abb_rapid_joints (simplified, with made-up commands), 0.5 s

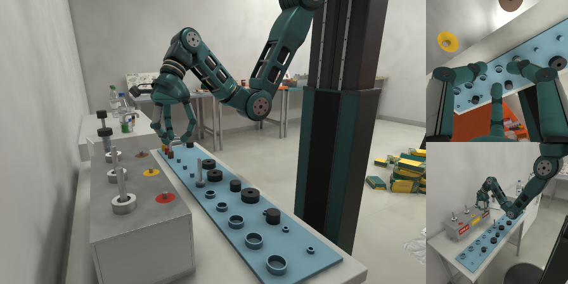R joints 5 21 118 21 -103 158, 496 6 190, 1 0 -100, -87 -49 -1, 34, tips 0 -26 152, 22 13 152, -22 13 152. Torso joints 698. Base. Camera 660 612 376, -40 -86 -31, -90 43 -4
MoveAbsJ [4.5,21.0,117.9,21.4,-102.6,157.6], v10, fine, tool0;
g_MoveTo 34.1;
Set_thumb [0.0,-25.6,151.9];
Set_index [21.7,12.5,152.2];
Set_middle [-22.0,12.7,151.9];
Set_torso [698.1];
Set_base [0.0,0.0,0.0];

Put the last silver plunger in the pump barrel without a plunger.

MoveAbsJ [10.1,5.7,126.7,21.4,-97.2,155.0], v200, fine, tool0;
g_MoveTo 34.2;
Set_thumb [0.0,-24.8,151.9];
Set_index [21.7,12.8,152.1];
Set_middle [-21.9,13.1,151.9];
